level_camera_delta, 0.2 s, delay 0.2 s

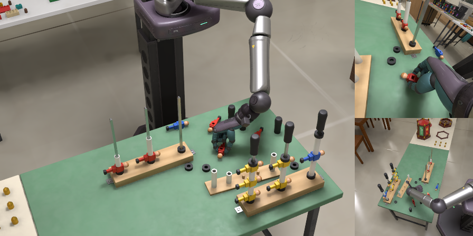R 107 1445 1384, -10 95 -29, -95 0 31, 7, tips 15 32 124, 16 63 125, 7 44 65, -10 41 58, -21 40 53. Base. Camera 1464, -3 68 73, 100 4 0

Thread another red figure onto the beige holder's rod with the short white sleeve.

R498474496500498500493t502517494i501484495m500501498r500500499l500501498 B500500500
